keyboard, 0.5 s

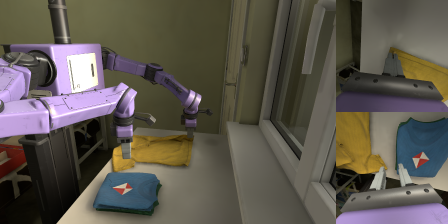R -143 376 646, -3 99 17, 15 17 -97, 36. L 113 445 930, 5 94 33, -7 33 -94, 2. Base. Camera 1258, 0 33 94, 100 -1 0

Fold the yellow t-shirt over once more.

L> a5 f19 s22 i10 e4 x2
